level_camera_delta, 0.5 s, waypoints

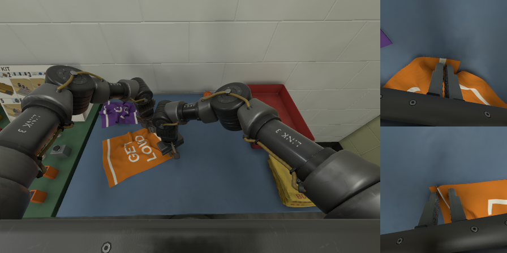R -86 696 340, 0 100 0, -81 0 -58, 19. L -204 695 474, 0 100 0, 91 0 -40, 5. Base. Head 0 54. Camera 1509, 0 81 58, 100 0 0

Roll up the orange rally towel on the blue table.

R500502500500500499483 L505502516500458500502 B500500500 E500500
